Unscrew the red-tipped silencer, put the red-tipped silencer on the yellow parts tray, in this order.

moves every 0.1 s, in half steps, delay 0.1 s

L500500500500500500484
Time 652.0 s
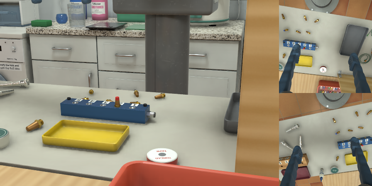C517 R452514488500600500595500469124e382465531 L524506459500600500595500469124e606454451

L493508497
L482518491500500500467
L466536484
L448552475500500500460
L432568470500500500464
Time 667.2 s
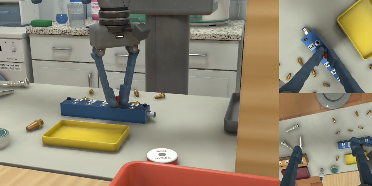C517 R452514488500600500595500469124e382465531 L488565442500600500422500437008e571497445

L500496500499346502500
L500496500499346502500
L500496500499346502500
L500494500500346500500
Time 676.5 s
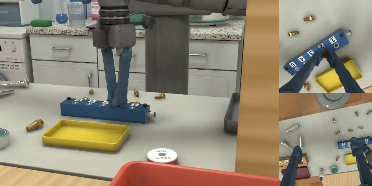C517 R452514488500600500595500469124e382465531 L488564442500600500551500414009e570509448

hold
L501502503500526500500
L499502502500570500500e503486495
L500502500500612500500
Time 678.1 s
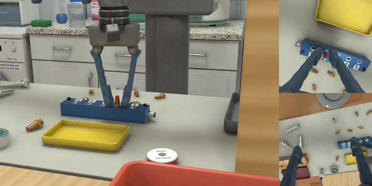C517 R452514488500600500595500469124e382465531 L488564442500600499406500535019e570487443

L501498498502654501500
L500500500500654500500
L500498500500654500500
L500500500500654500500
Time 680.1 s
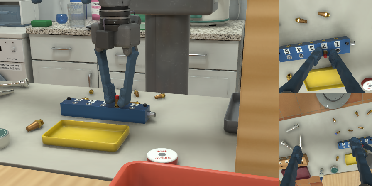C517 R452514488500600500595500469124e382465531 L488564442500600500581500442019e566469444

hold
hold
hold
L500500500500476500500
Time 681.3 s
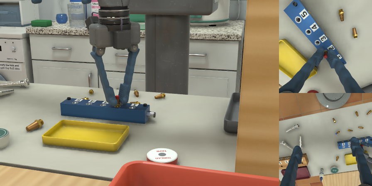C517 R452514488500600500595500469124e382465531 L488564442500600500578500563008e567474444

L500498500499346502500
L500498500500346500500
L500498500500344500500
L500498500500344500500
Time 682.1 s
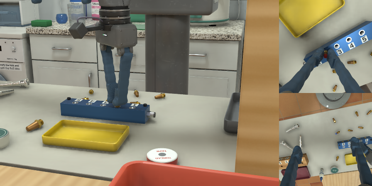C517 R452514488500600500595500469124e382465531 L488564442500600500430500571008e570484443

L500498500500346500500
L500498500500346500500e505546503
L500498500500344500500
L500498500500344500500
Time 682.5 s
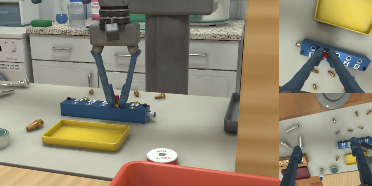C517 R452514488500600500595500469124e382465531 L488564442500600500400500495008e571491444

L500498500500346500500
L500498500500346500500
L500498500500346500500
L500498500500346500500
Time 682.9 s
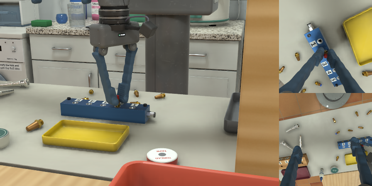C517 R452514488500600500595500469124e382465531 L488564442500600500437500422008e571498445

L500496500500346500500
L500496500499346502500
L500494500499346502500
L500494500499370502500
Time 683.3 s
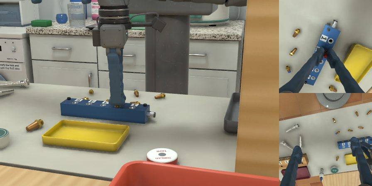C517 R452514488500600500595500469124e382465531 L488564442500600500525500403008e571505446

L500496500500414500500
L500496500
hold
hold
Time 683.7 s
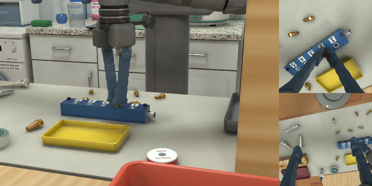C517 R452514488500600500595500469124e382465531 L488564442500600500550500414008e571508447

hold
hold
L500496500500500500511
hold
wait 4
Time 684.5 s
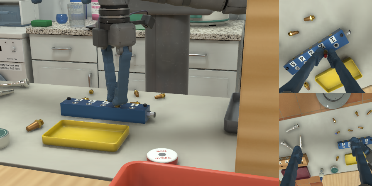C517 R452514488500600500595500469124e382465531 L488563442500600500551500414019e571508447

L500502500500518500500
L500502500500548500500
L500502500500586500500
L500502500500618500500
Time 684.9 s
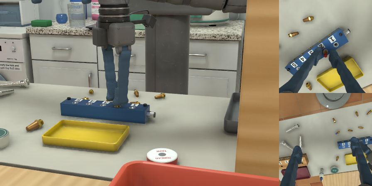C517 R452514488500600500595500469124e382465531 L488563442500600500539500408019e571506447

L500502500500638500500e502462490
L500502500500648500500e502460490
L502502501503652499500e502460490
L500502500501654498500
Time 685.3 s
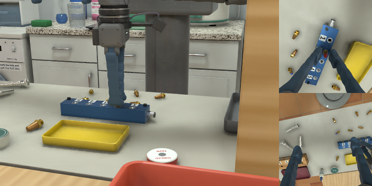C517 R452514488500600500595500469124e382465531 L488564442500600499467500406019e571500445

L500502500500654500500
L500500500500654500500
L500498500502654501500
L500498500500654500500
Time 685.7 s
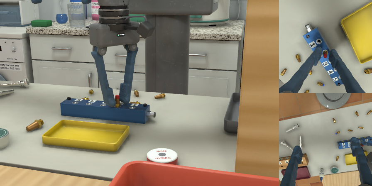C517 R452514488500600500595500469124e382465531 L488564442500600500404500471019e571493444

L500500500500654500500
L500500500500654500500
L500500500500654500500
L500500500502654501500
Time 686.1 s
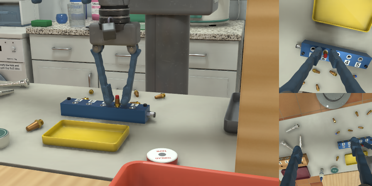C517 R452514488500600500595500469124e382465531 L488564442500600500409500542019e570486443

L500500500503654499500
L500498500500654500500
L500500500500654500500
L500500500500654500500
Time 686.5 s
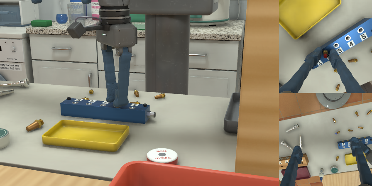C517 R452514488500600500595500469124e382465531 L488564442500600500471500596019e569480443

L500500500500654500500e493474501
L500500500500654500500e493476501
L500498500500656500500e493476501
L500500500501656498500
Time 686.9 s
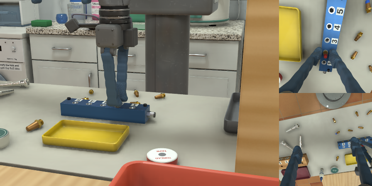C517 R452514488500600500595500469124e382465531 L488564442500600500551500586019e568475443

L500500500501654498500
L501500498501654498500
L501500498500654500500
L500498500500654500500
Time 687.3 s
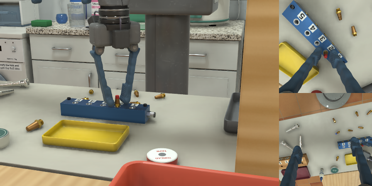C517 R452514488500600500595500469124e382465531 L488564442500600500598500519019e566471444

L500500500500646500500
L500500500500634500500
L500500500501604498500
L500500500501564498500
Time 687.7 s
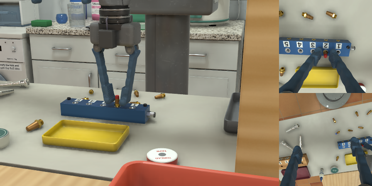C517 R452514488500600500595500469124e382465531 L488564442500600500583500445019e566468444

hold
L500500500500510500500
L500500500500502500481
hold
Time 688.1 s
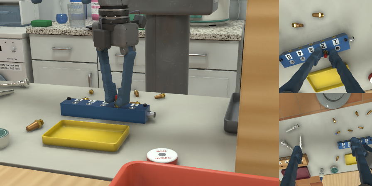C517 R452514488500600500595500469124e382465531 L488564442500600500571500429019e565467445

L500500500500500500500
hold
hold
hold
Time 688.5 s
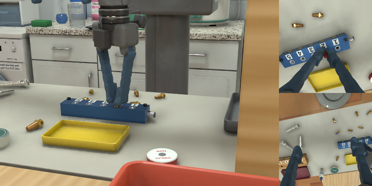C517 R452514488500600500595500469124e382465531 L488564442500600500571500429008e565467445

L500500500500484500500
L500500500500454500500
L500500500500418500500
L500500500500384500500
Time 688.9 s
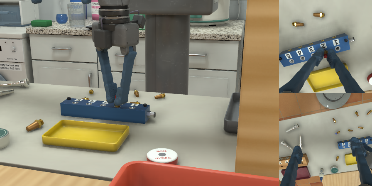C517 R452514488500600500595500469124e382465531 L488564442500600500579500438008e565468444

L500500500500364500500
L500500500499352502500e513526495
L500500500499348502500e513530495
L500500500499346502500
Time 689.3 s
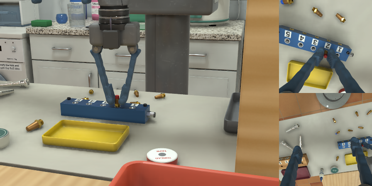C517 R452514488500600500595500469124e382465531 L488564442500600500600500506008e567471444

L500500500500346500500
L500500500500346500500
L500500500500346500500
L500500500499346502500
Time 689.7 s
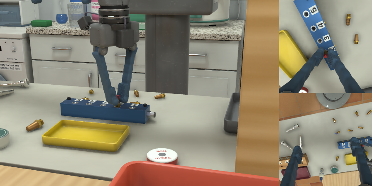C517 R452514488500600500595500469124e382465531 L488564442501600500563500578008e568475443

L500498500499346502500
L500498500499346502500
L500498500500346500500
L500498500500346500500
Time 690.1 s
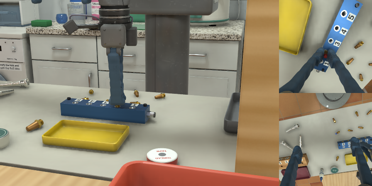C517 R452514488500600500595500469124e382465531 L488564442500600500484500599008e569480443

L500498500500344500500
L500498500500344500500e508542502
L500498500500344500500
L500498500500346500500
